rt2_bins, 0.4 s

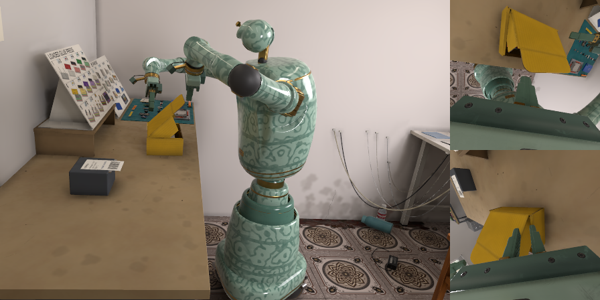R 529 -188 134, 5 62 -79, 3 -79 -62, 20. L 413 63 237, 0 -46 -89, -9 -88 46, 0. Base. Camera 681 1431 528, -28 -90 -33, -96 27 9

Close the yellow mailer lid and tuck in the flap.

0 147 179 112 124 107 159 61 122 77 129 132 128 130 255 128 128 128
